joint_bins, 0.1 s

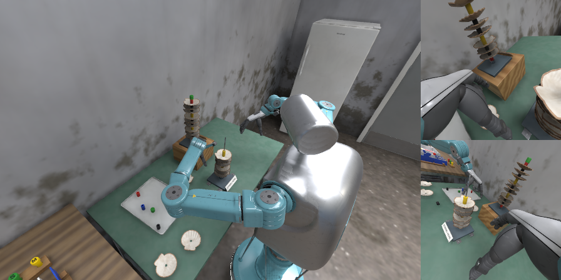R joints 105 81 -87 122 106 -57 11, 431 -253 267, -17 25 -95, 83 55 0, 96, tips 15 -13 123, 24 106 124, 7 106 125. L joints 88 36 -81 102 62 -62 62, 557 63 186, -12 -27 -96, -97 24 5, 72, tips 15 12 123, 15 -105 124, 7 -44 74. Torso joints 250. Base. Camera 5 625 930, 51 -60 -61, -74 -67 4

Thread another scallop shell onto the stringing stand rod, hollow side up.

128 128 128 128 128 128 128 255 128 128 128 128 128 128 128 128 128 125 126 125 129 113 121 144 189 128 128 128 128 128 128 128 128 128 128 128 128 128
